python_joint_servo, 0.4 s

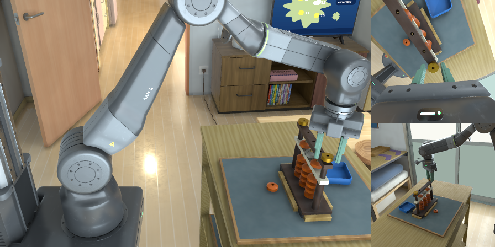R joints -12 42 66 0 72 126, 642 57 1008, 0 0 -100, 92 -40 0, 38. Torso joints 458. Base. Camera 285 -685 1534, 1 86 -51, 100 -1 0
arm.servo_j([-0.209, 0.738, 1.145, -0.001, 1.258, 2.193])
arm.gripper.move(0.038)
torso.move(0.458)
base.move(0.000, 0.000, 0.000)

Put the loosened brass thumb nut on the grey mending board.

arm.servo_j([-0.209, 0.740, 1.142, 0.000, 1.261, 2.915])
